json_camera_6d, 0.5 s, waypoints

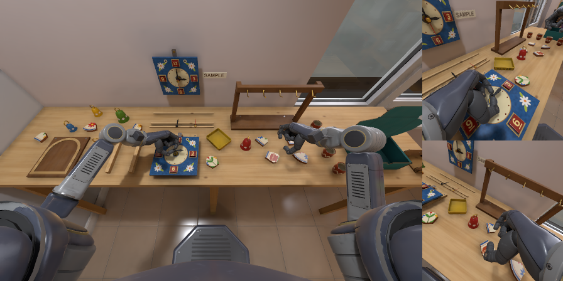R 269 13 597, -34 54 77, -17 -84 52, 19, tips 17 23 107, 17 71 108, 6 44 74, -10 40 66, -22 39 59. L -152 44 662, 52 70 50, -49 72 -50, 3, tips 17 -33 107, 18 -58 108, 6 -45 64, -10 -43 56, -22 -42 51. Base. Head 0 55. Camera 1487, 0 -57 -82
{"right": {"position": [0.269, 0.013, 0.597], "rotation": [-0.924, -0.051, -0.379, -0.166, -0.839, 0.518], "gripper": 0.019, "thumb": [0.017, 0.023, 0.107], "index": [0.017, 0.071, 0.108], "middle": [0.006, 0.044, 0.074], "ring": [-0.010, 0.040, 0.066], "little": [-0.022, 0.039, 0.059]}, "left": {"position": [-0.152, 0.044, 0.662], "rotation": [0.702, -0.013, -0.712, -0.489, 0.718, -0.495], "gripper": 0.003, "thumb": [0.017, -0.033, 0.107], "index": [0.018, -0.058, 0.108], "middle": [0.006, -0.045, 0.064], "ring": [-0.010, -0.043, 0.056], "little": [-0.022, -0.042, 0.051]}, "base": [0.000, 0.000, 0.000], "head": [-0.002, 0.959]}

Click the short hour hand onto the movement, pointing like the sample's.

{"right": {"position": [0.269, 0.013, 0.597], "rotation": [-0.924, -0.050, -0.379, -0.166, -0.839, 0.518], "gripper": 0.020, "thumb": [0.017, 0.023, 0.107], "index": [0.017, 0.071, 0.108], "middle": [0.006, 0.044, 0.074], "ring": [-0.010, 0.040, 0.066], "little": [-0.021, 0.039, 0.059]}, "left": {"position": [-0.151, 0.047, 0.667], "rotation": [0.707, -0.026, -0.707, -0.489, 0.703, -0.516], "gripper": 0.001, "thumb": [0.018, -0.039, 0.104], "index": [0.019, -0.053, 0.106], "middle": [0.006, -0.045, 0.063], "ring": [-0.010, -0.043, 0.056], "little": [-0.021, -0.042, 0.052]}, "base": [0.000, 0.000, 0.000], "head": [-0.003, 0.958]}
